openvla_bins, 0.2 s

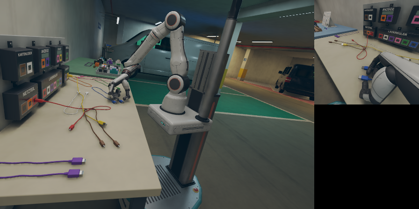R -228 -22 1047, 18 98 -10, -77 7 -64, 14, tips 25 42 155, 25 91 157, 9 62 106, -14 57 94, -30 55 85. Base. Camera 1210, 18 -93 -31

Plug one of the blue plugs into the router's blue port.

132 128 131 128 128 128 26 128 128 128 128 128 128 128 128 128 128 128 128 128 128 128 128 128 128
